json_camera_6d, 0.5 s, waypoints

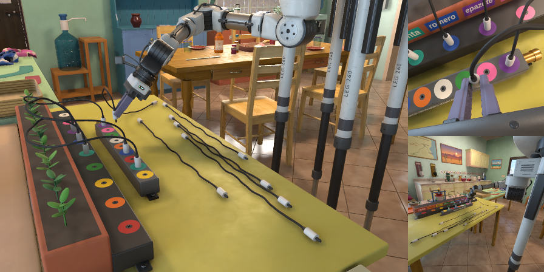R -265 -74 1043, -60 80 7, -35 -34 87, 13. Base. Camera 434, 1 -92 -38
{"arm": {"position": [-0.265, -0.074, 1.043], "rotation": [-0.721, -0.498, -0.481, -0.348, -0.341, 0.874], "gripper": 0.013}, "base": [0.000, 0.000, 0.000]}

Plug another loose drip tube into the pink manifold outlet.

{"arm": {"position": [-0.294, -0.069, 1.052], "rotation": [-0.701, -0.509, -0.500, -0.359, -0.354, 0.864], "gripper": 0.000}, "base": [0.000, 0.000, 0.000]}
